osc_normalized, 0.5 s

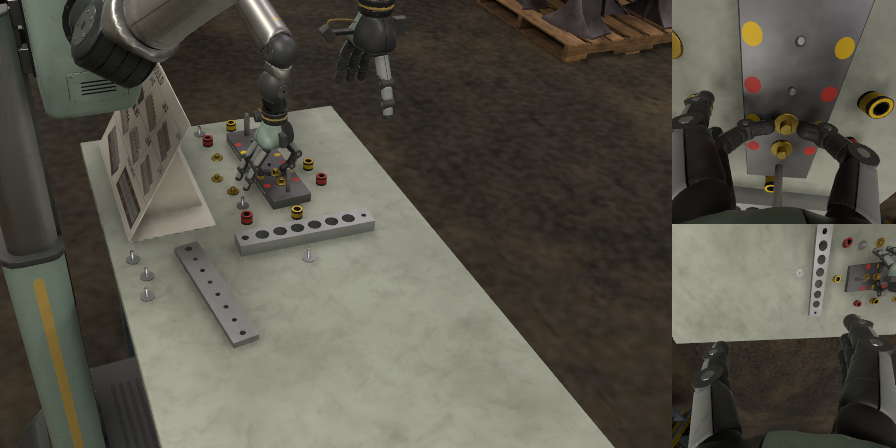R 487 -275 417, 0 0 -100, 0 100 0, 126, tips 0 -75 145, 23 74 147, 0 74 147, -23 74 147. L 450 91 27, 0 0 -100, 100 8 0, 22, tips 0 23 129, 23 -83 143, 0 -17 131, -23 -83 143. Base. Camera -77 -1306 1008, 36 71 -60, 91 -41 6

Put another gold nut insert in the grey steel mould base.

[0.000, 0.000, 0.000, 0.000, 0.000, 0.000, -1.00, 0.000, 0.000, 0.000, 0.000, 0.000, 0.000, 0.000, 0.000, 0.000, 0.000, 0.000, 0.000, 0.002, 0.002, 0.001, 0.000, 0.000, 0.000, 0.58, 0.000, 0.030, 0.012, 0.000, -0.008, -0.004, 0.000, -0.053, 0.014, 0.000, 0.000, 0.000, 0.000, 0.000, 0.000]
